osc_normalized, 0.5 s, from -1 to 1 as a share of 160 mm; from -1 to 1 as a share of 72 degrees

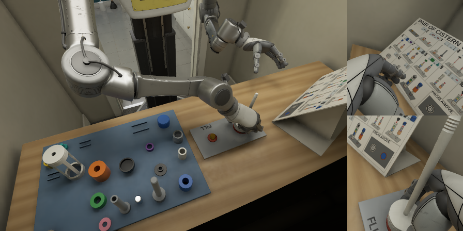R 552 162 37, -23 22 -95, 71 70 -1, 61, tips 12 12 134, 25 89 136, 7 90 135, -11 43 71. L 399 361 133, 89 -6 -46, -7 -100 0, 104, tips 9 10 133, 25 -112 135, 6 -113 135, -11 -113 131. Base. Camera 845 -191 600, -59 18 -79, 33 94 -3

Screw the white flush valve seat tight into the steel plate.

[0.021, 0.010, 0.000, 0.003, -0.003, 0.347, -0.18, 0.000, 0.000, 0.000, 0.000, 0.000, 0.000, 0.000, 0.000, 0.000, 0.000, 0.000, 0.000, -0.001, 0.004, -0.001, 0.000, 0.000, 0.000, -1.00, 0.000, 0.000, 0.000, 0.000, 0.000, 0.000, 0.000, 0.000, 0.000, 0.000, 0.000, 0.000, 0.000, 0.000, 0.000]
